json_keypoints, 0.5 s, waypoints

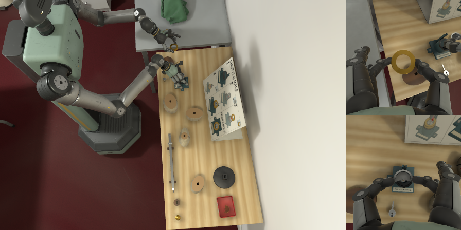R 647 43 94, 59 1 -81, 14 -99 9, 35, tips 0 -28 129, 23 78 145, 0 25 131, -23 78 145. L 603 239 131, 65 -21 -73, -31 -95 0, 46, tips 0 33 144, 23 -78 145, 0 -31 146, -23 -78 145. Base. Camera 615 -769 1548, -2 35 -94, 100 -4 -4
{"right": {"points": [577.0, 42.0, 191.2, 643.5, 70.4, 91.6, 651.1, 16.0, 96.4], "thumb": [0.0, -27.7, 128.9], "index": [23.0, 78.2, 145.1], "middle": [0.0, 25.2, 130.5], "ring": [-23.0, 77.5, 145.5]}, "left": {"points": [525.8, 264.5, 219.1, 593.4, 208.2, 131.1, 613.5, 270.8, 131.0], "thumb": [0.0, 32.6, 144.3], "index": [23.0, -78.2, 144.7], "middle": [0.0, -30.8, 145.7], "ring": [-23.0, -78.2, 144.7]}, "base": [0.0, 0.0, 0.000]}

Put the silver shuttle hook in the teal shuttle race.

{"right": {"points": [579.6, 37.3, 180.8, 647.1, 57.2, 81.6, 651.7, 17.2, 84.9], "thumb": [0.0, -19.6, 125.5], "index": [23.0, 77.8, 145.3], "middle": [0.0, 11.4, 124.5], "ring": [-23.0, 77.4, 145.5]}, "left": {"points": [525.7, 264.8, 219.4, 595.4, 215.4, 131.4, 611.1, 264.2, 131.3], "thumb": [0.0, 0.6, 132.3], "index": [23.0, -77.8, 144.9], "middle": [0.0, 16.5, 122.8], "ring": [-23.0, -77.8, 144.9]}}
